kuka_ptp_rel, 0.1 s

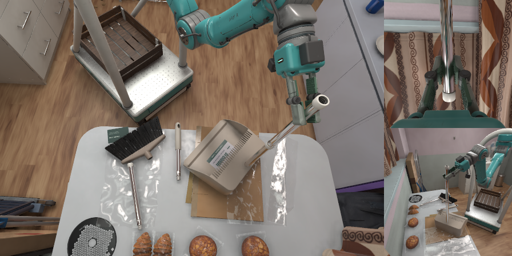R joints 9 56 89 -21 -83 13, 1127 -210 493, 76 -48 -43, 53 85 0, 17. Camera 1095 -509 856, -25 31 -92, 69 72 6

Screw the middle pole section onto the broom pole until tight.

PTP_REL {A1 -1.52, A2 1.12, A3 -2.83, A4 -6.49, A5 -1.06, A6 4.92}
GRIP(0.0)
